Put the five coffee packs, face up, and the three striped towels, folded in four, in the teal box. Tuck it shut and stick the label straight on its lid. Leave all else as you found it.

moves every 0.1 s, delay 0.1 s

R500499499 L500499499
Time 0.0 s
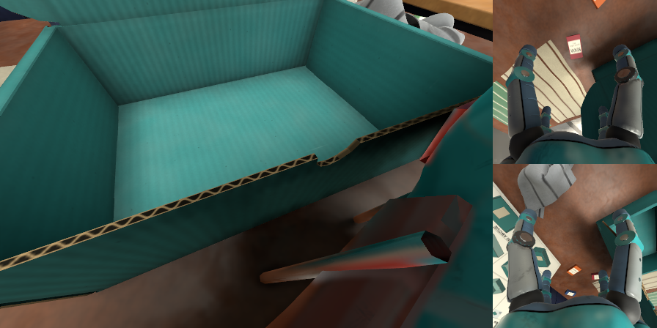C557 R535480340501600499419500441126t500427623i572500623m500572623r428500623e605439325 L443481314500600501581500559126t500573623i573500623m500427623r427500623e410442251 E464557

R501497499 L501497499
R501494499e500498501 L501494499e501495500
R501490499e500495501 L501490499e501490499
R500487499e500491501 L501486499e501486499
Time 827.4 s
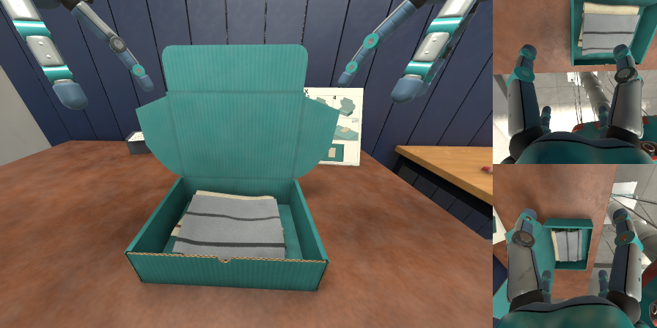C525 R547509298490599504426495433126t500427623i573500623m500572623r427500623e620447270 L454509298509600503574491567126t500573623i573500623m500427623r428500624e388430267 E500525

R501499499500501500500 L502499500
R502498497
hold
L499499500
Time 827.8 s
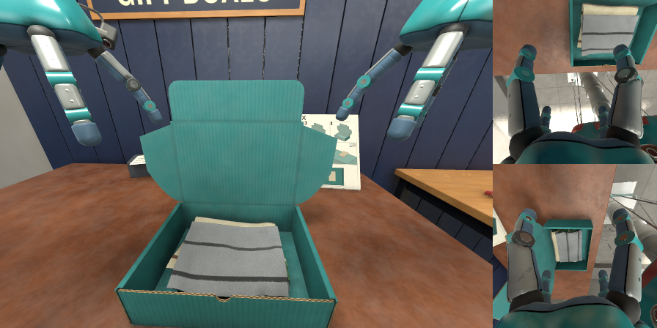C522 R547510297490599504426495433126t500427623i573500623m500572623r427500623e620448270 L455510298509599504574491566126t500573623i573500623m500427623r428500624e388432267 E500522

hold
Rt500501500i499500500m500499500r501500500 Lt500499500i499500500m500501500
R500499500t500510500i491500500m500491500r510500500 L499498500500501500500t500490500i490500500m500510500r509500500
R500498502t500512500i488500500m500489500r512500500 L498498502500503499500t500488500i488500500m500512500r512500500
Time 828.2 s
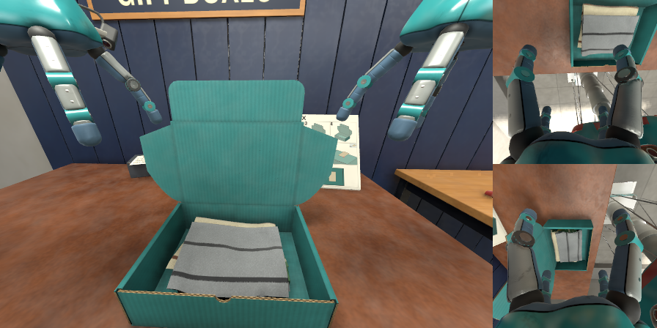C522 R547510297490599504426495433126t500430623i570500624m500569624r431500623e620448270 L455510298509599504574491566126t500570623i570500624m500431623r430500624e388432267 E500522

R501498504500500501500t500511500i489500500m500490500r511500500 L496497504501505499500t500489500i489500500m500511500r510500499
R501497506501500502500t500508499i490500499m500490499r511500499 L495497506501507499500t500492500i489500500m500511500r509500499
R501496507501500503500t500506500i490500500m500490500r511500500 L494496507501509498500t500494500i489500500m500511500r510500500
R502496508500500503500t500505500i489500500m500490500r512500500 L493496509501510498500t500495500i489500500m500511500r511500500
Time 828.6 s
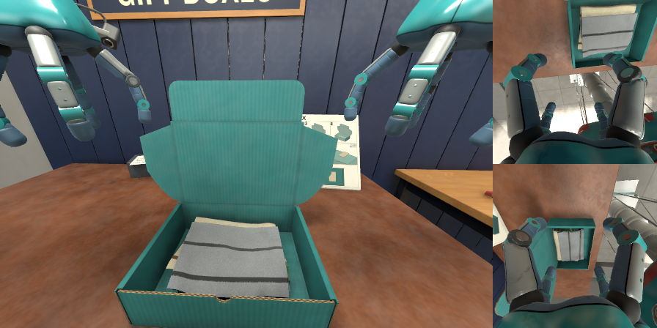C522 R548510300488599504426494433099t500443623i555500623m500556623r446500623e621448269 L453509301512599503581488558098t500557624i555500624m500446623r444500623e385434266 E500522

R501497509500500503500t500505500i488500500m500489500r513500500 L492496510502510498500t500495500i489500500m500511500r511500500
R501497510500500503500t500507500i489500500m500489500r512500500 L492496510502510498500t500493500i489500500m500511500r511500500
R501497509500500503500t500508500i489500500m500489500r512500500 L492496510502511498500t500492500i489500500m500512500r511500500
R501497509501500503500t500508500i488500500m500488500r512500500 L492496510502511497500t500492500i488500500m500512500r512500500
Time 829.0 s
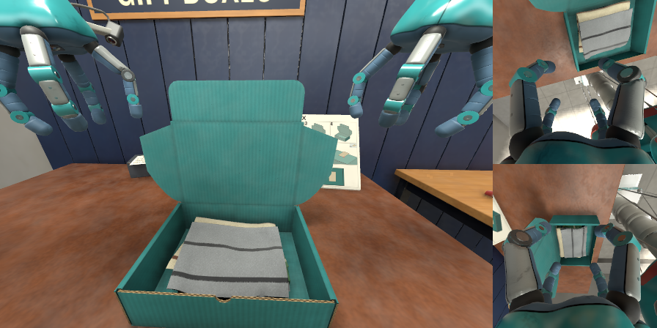C522 R548509305483598504426490433079t500451623i542500623m500543624r460500623e622450269 L449508306515599504589484544077t500549624i542500624m500459623r457500623e382436265 E500522

R501497510501500504500t500508500i488500500m500488500r512500500 L492497510502511497500t500492500i488500500m500512500r512500500
R501497510500500504500t500510500i487500500m500487500r512500500 L492497510502511498500t500491500i487500500m500513500r512500500
R501497510500500503500t500512500i487500500m500487500r512500500 L493497510502512498500t500488500i487500500m500513500r513500500
R501497510500500503500t500512500i492500500m500488500r505500500 L494497511502512497500t500488500i494500500m500506500r512500500e498504500
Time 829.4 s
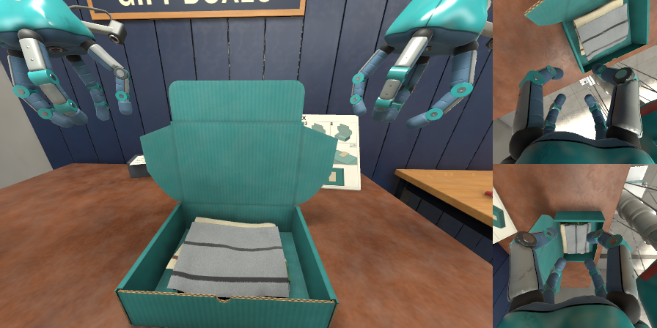C522 R549508309478597504427486433052t500463623i528500624m500529624r474500623e623451269 L446507310520598503594480527051t500538624i528500624m500473624r471500624e379440265 E500522

R501498509500500503500t500512500i494500500m500494500r506500500 L494498511502512497500t500487499i493500499m500506499r506500499
R501498509500500503500t500512500i496500500m500496500 L495497510502512497500t500487499r505500499
R501498510501500504500t500503499i493500498m500493498r507500498e500500500 L496498510502512497500t500496498i491500497m500509497r508500497
R500498509500500504500t500507497i486500494m500486494r514500494 L497498511503511497500t500497500i498500500m500502500r502500500
